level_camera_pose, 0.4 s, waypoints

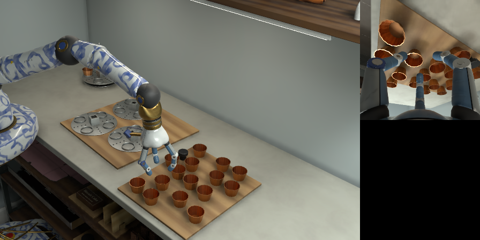R -38 839 1139, 14 99 -5, 72 -7 69, 61, tips 0 -38 146, 33 20 147, -34 19 146. Base. Camera 917, 2 50 86, 100 -4 0
R491710535514599495572493569061t500500500i500500500m500500500 B500500500

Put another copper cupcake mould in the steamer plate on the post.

R494712530515599495574492567061m499500500
